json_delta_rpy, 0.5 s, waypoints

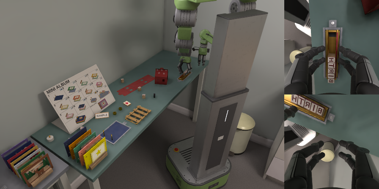R 444 -254 91, 0 0 -100, 83 -56 0, 39, tips 18 -27 146, 18 28 147, -18 27 147, -18 -27 147. L 430 -77 44, -15 11 -98, 86 51 -7, 34, tips 18 25 147, 18 -25 147, -18 -25 147, -18 25 146. Base. Camera -915 881 925, 76 -32 -56, -40 -92 -2

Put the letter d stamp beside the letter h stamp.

{"right": {"position": {"x": -0.2, "y": 0.2, "z": 0.1}, "rotation": {"roll": -0.1, "pitch": 0.0, "yaw": 0.0}, "index": {"index_x": 0.0, "index_y": 0.1, "index_z": -0.1}, "middle": {"middle_x": 0.0, "middle_y": -0.2, "middle_z": -0.1}, "ring": {"ring_x": 0.0, "ring_y": -0.1, "ring_z": -0.1}}, "left": {"position": {"x": -5.9, "y": 33.2, "z": 54.3}, "rotation": {"roll": 0.0, "pitch": -0.3, "yaw": 4.0}, "grip": 0.31, "thumb": {"thumb_x": 0.0, "thumb_y": 2.0, "thumb_z": 0.0}, "index": {"index_x": 0.0, "index_y": -2.9, "index_z": 0.0}, "middle": {"middle_x": 0.0, "middle_y": -3.0, "middle_z": -0.1}, "ring": {"ring_x": 0.0, "ring_y": 2.7, "ring_z": 0.0}}, "base": {"forward": 0.0, "left": 0.1, "turn_left": 0.0}}
